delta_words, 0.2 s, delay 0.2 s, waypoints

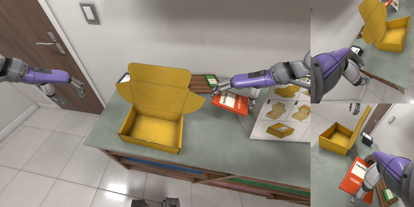R 297 308 272, 1 100 1, -86 0 51, 96, tips 15 -17 120, 21 112 120, 4 112 122, -12 112 118. L -320 294 273, 0 100 0, -76 0 -64, 39, tips 15 -20 124, 21 -74 125, 4 -74 125, -13 -75 122. Base. Head 0 50. Camera 1317, 0 77 64, 100 0 0

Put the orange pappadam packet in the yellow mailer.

R left 30 down 9 near 99 tipnear 1 ccw 12t498520504i500486504m500491502r500495502 L right 0 tipaway 0 open 1t500500500m500501500r500500500 B499500500 E499499
